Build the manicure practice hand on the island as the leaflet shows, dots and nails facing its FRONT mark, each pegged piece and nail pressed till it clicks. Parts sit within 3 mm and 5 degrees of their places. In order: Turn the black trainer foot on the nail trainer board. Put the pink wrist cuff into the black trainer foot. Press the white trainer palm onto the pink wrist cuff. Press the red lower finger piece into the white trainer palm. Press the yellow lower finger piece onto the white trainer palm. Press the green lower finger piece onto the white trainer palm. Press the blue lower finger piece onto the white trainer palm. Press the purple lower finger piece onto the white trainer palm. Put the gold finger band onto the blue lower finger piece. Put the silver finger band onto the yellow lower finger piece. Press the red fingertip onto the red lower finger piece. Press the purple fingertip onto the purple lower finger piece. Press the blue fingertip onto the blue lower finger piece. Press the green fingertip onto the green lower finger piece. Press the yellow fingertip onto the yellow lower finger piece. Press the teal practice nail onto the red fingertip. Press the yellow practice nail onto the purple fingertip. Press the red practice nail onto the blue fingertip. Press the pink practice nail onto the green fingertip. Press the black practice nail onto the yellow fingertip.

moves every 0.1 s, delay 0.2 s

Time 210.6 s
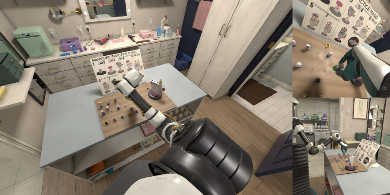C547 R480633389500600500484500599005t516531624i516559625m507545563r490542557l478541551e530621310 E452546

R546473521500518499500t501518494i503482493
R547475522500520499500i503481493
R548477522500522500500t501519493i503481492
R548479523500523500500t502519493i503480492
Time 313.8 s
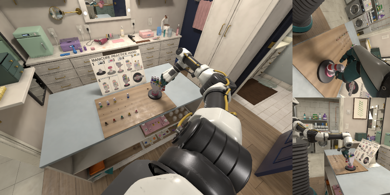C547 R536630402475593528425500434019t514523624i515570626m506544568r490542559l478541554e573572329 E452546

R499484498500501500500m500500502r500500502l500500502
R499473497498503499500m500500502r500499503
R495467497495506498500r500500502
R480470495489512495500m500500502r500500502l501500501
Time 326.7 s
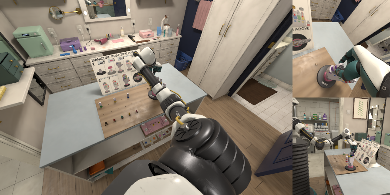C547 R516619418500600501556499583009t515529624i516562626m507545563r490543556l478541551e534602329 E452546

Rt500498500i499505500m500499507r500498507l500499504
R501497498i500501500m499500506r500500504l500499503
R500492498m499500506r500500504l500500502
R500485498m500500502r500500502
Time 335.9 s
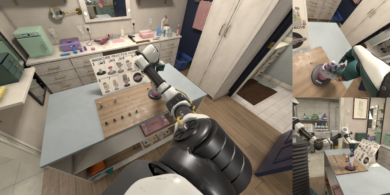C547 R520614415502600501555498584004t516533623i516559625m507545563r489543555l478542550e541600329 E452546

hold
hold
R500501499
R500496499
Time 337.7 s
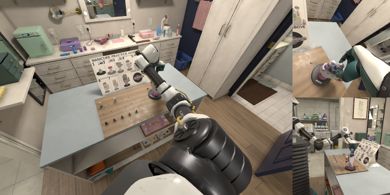C547 R520614415502600500555499583014t516526624i516567625m507544565r490541558l478541552e541600329 E452546

R500488498m499500502l501499504
R498479498500498500500m499500502r500501503l500500502
R494470497500494500500l500500501
R481472492500490500500m500500502r500500501
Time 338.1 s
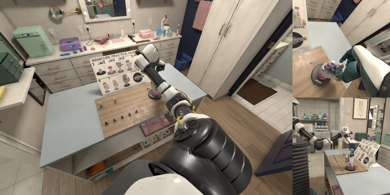C547 R520612415502600500555499584016t515525624i515569625m506544570r490540565l479539559e540599330 E452546

R464483485500487501500m500500502
R449497480500485501500m500500502
R444506479500485500500m500500502
R444511480500484500500
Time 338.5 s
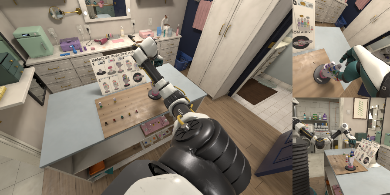C547 R511604411501600500543499590016t515525624i515569625m506543573r490540566l478540559e533600330 E452546

R445513480500484500500
R447514479500484500500
R447515479500485501500
R447517480500486501500
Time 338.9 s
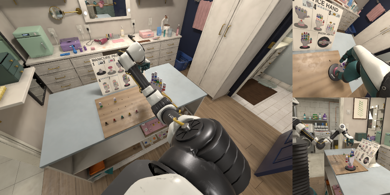C547 R492608405502600501525499597016t515525624i515569625m506543574r490540566l478540559e521606326 E452546

R447518480500488501500
R448519480500488500500
R448520480500488500500
R448522480500487500500
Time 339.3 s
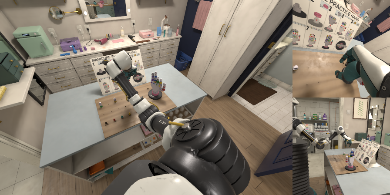C547 R471615397501600501506499600016t515525624i515569625m506543574r490540566l478540559e506611317 E452546

R449523480500486501500
R451524481500485501500
R451525481500485501500
R451525481500486501500
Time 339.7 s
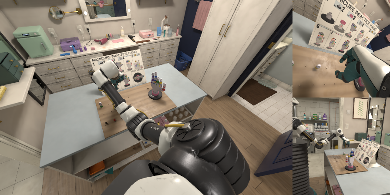C547 R450624390501600500488500599016t515525624i515569625m506543574r490540566l478540559e494613308 E452546

R451527481500487501500
R455528482500488501500
R459531484500488500500
R470529488500489501500
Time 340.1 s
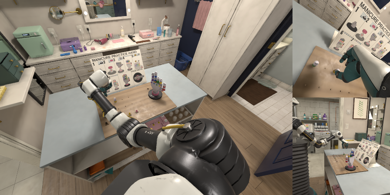C547 R431635384500600500469500595016t515525624i515569625m506543574r490540566l478540559e485612301 E452546

R484524493500492501500
R495516497501495501500
hold
hold
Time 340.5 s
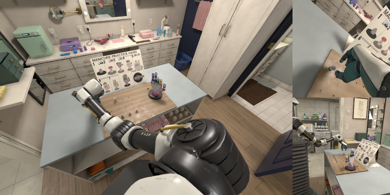C547 R418648379500600500455501589016t515525624i515569625m506543574r490540566l478540559e481611297 E452546

R500498499500500500500
hold
hold
hold
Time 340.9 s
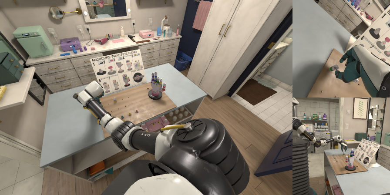C547 R418649379500600500454500589016t515525624i515569625m506543574r490540566l478540559e481611297 E452546

R500503500
R500509500
R500515500
R500517499
R500516499
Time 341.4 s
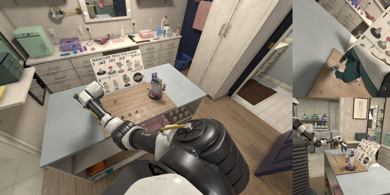C547 R418652379500600500454500589016t515525624i515569625m506543574r490540566l478540559e482611298 E452546

R500513499
R500507499
hold
R500499498
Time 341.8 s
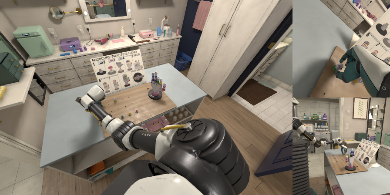C547 R418658380500600500454500589016t515525624i515569625m506543574r490540566l478540559e482612298 E452546

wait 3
Rt500503500i500496500
hold
Rt500503500i500495500
Rt500503500i500495500
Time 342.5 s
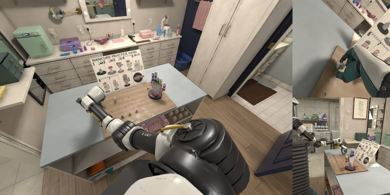C547 R418659379500600500454500589015t515525624i515568625m506543574r490540566l478540559e482612297 E452546

Ri500495500
Rt500503500i501495500
Rt500503500i501495500
Rt500499500i500499499
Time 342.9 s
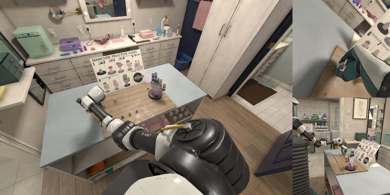C547 R418659379500600500454500589008t515529624i515562625m506543574r490540566l478540559e482612297 E452546

Rt501510497i502489496m500500499r500500499l501500499
Rt502521493i504479491m500500497r500500497l501500497
Rt503529489i505473488
Rm500500497r500500497
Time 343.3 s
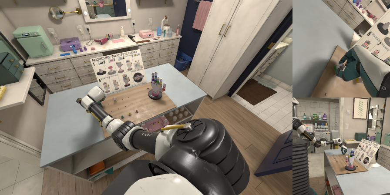C547 R418659379500600500454500589006t515530624i517559625m506543574r490540565l479540559e482612297 E452546

Ri502474487m500500497r500500497l500500498
Rt506527489m500500497l500500498
R500494499m500500497r500500497l500501498
R500488499
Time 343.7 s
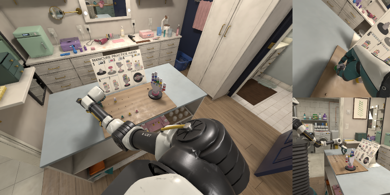C547 R418659379500600500454500589004t514532624i517558625m506543570r490540561l479540555e482612297 E452546

R500477499m500500497r500501497l500501498
R500466499500501500500
R501455499500502500500m500500497l500501498
R501446499500503500500
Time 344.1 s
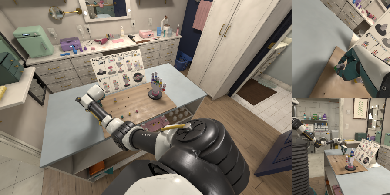C547 R418655379500600500454500589004t515532624i517558625m506544567r490540559l478541554e482612297 E452546

R502439499500503500500m500501498r500501499l500501498
R504438500500504500500
R506438501500505500500
R509438502500505500500t506527489m500501499r500502499
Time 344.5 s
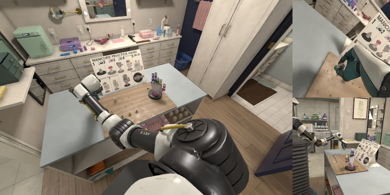C547 R419633380499600500458499591004t515532624i517558625m506544564r490541557l478542551e478607300 E452546

R512438502499506500500
R517440504499507500500
R525446506500509500500
R535455509500511499500
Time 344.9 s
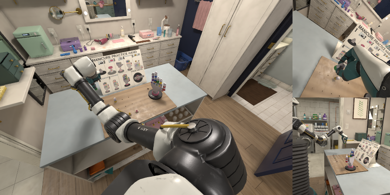C547 R422612381499600500464500593004t516532624i517558625m506545563r490543556l478542550e475601303 E452546

R544468511499511499500
R552480514499509500500
R556490516500506500500
R559493516500505500500
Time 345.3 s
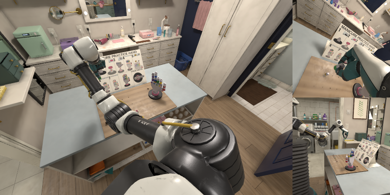C547 R434595384499600500477500597005t517532624i517558625m506545562r490543556l478542550e476596311 E452546

R558493516500505500500
R557493515500505500500
R557493515500506500500
R558493516500508499500
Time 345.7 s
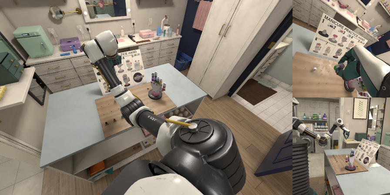C547 R457592391499600500485500599005t517532624i517558625m506545562r490543556l478542550e491600320 E452546

R558494516500511499500
R558494516500513499500
R557494516500514500500
R557494515500515500500
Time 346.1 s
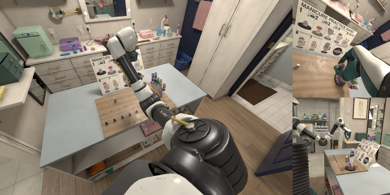C547 R482590399499600500498500600005t517532624i517558625m506545562r490543556l478542550e517599330 E452546

R558496515500517499500
R558496516500518499500
R555504515500519499500
R550517514501520500500
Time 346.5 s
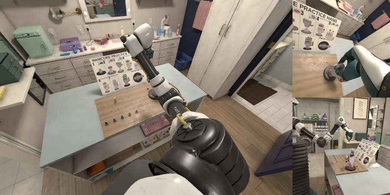C547 R502589404499600500516501599005t517532624i517558625m506545562r490543556l478542550e533595333 E452546

R540531510501520499500
R527541506501517499500
R513540503500512500500
R504532500500507500500
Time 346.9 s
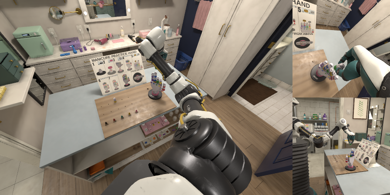C547 R523597411500600500544500590005t517532624i517558625m506545562r490543556l478542550e553591331 E452546

R500518499
hold
R500500499
hold
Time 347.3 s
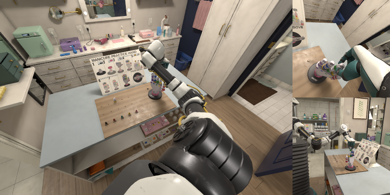C547 R525609411500600500552500586005t517532624i517558625m506545562r490543556l478542550e555594329 E452546

hold
hold
R499501499500503499500
R499503499499505499500
R498505499
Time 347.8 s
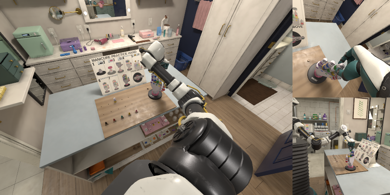C547 R525609411500600500552500585005t517532624i517558625m506545562r490543556l478542550e554595329 E452546

R499504499500502500500
R500502499
hold
hold
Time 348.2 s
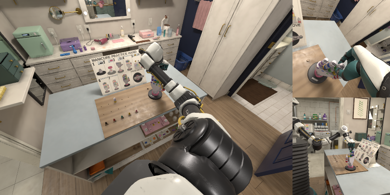C547 R525611412501600499556500583005t517532624i517558625m506545562r490543556l478542550e551597329 E452546

R499502499500502500500
R499505499500503500500
R499507498
R500509498t505528488i504475488r499500500
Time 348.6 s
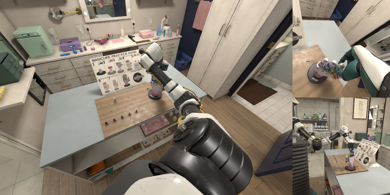C547 R525612412501600500558500582005t517532624i517558625m506545562r490543556l478542550e549598329 E452546

R500511498
R500513498
hold
Rt501526489i505473487
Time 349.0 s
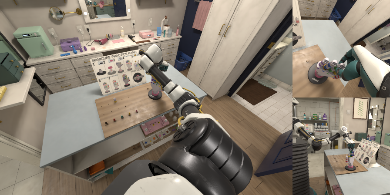C547 R525613412501600500558499581004t517533623i516559625m506545562r490543556l478542550e550598329 E452546

hold
hold
R500501499
R500496499
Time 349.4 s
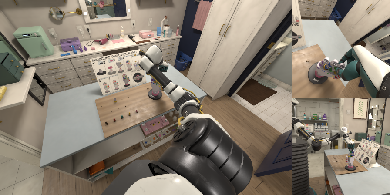C547 R525614412500600500558499581004t517533623i517559625m506545562r490543556l478542550e550598329 E452546

R499495499
R499495499
hold
hold
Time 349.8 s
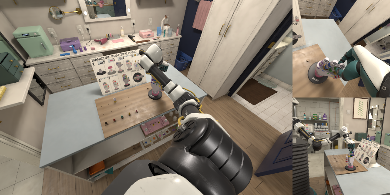C547 R525613411501600499558501581004t517532623i517559625m506545562r490543556l478542550e549598328 E452546

R500497498500496500500
R500498498500492500500
R500498498500493500500
hold
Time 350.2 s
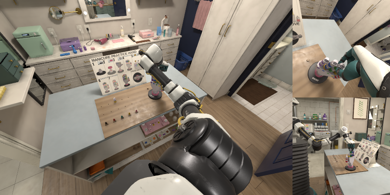C547 R525613411501600499556500583004t517532623i517559625m506545562r490543556l478542550e550598328 E452546

R499498499500499500500
hold
hold
Rt501514496i501486495
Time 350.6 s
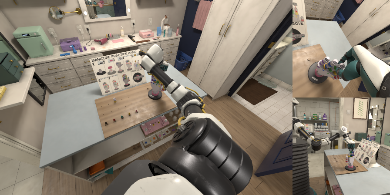C547 R525614411501600499552500586004t517533623i517559625m506545562r490543556l478542550e553597328 E452546

Rt501500500i500499500
Rt500498500i500502500
Rt501496500i501504500
Rt500494500i500507500m500500502r500499502l500499501
Rt499495500i499507500m500497504r501497503l501498505
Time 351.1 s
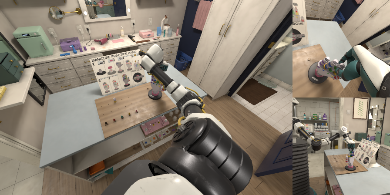C547 R525613412501600499552500586007t517531624i516561626m506545562r490543556l478542550e553597328 E452546

Ri499504500m500498507r500498506l500498504
Rm500498508r500499504l501498506
R500495499t499500501i499500500m500500506
R500488499m500501504r500500502l501500504
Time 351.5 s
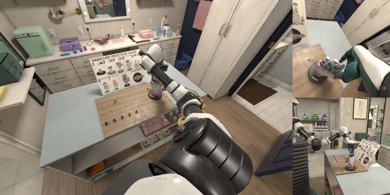C547 R525613412501600499552501586015t516525624i516568625m506543567r490540559l478540554e553597328 E452546

R498478498500497500500m500501502r500500502
R493469497500493500500m500501502r500500502
R479473493500488499500r500500502l500500501
R460487489500483499500r500500502
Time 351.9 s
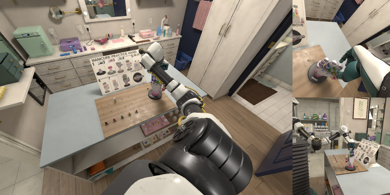C547 R525610412501600499551501586015t515525625i515568625m506543573r490540563l479539559e553595329 E452546

R446504485500480499500r500500502
R442513485500480499500
R442518485500480500500
R444520485500481500500
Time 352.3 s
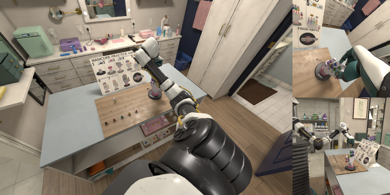C547 R509605408502600499529500596016t515525625i515568625m506544574r490540566l478539560e539602329 E452546

R446522485501483500500
R446524485501485500500
R446526485500485500500
R447528486500485499500
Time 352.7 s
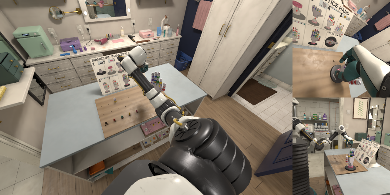C547 R487614402503600500504500600016t515525625i515568625m506544574r490540566l478539560e522610322 E452546

R449529486500484499500
R450531486501483500500
R452532486501482500500
R453534486500483500500
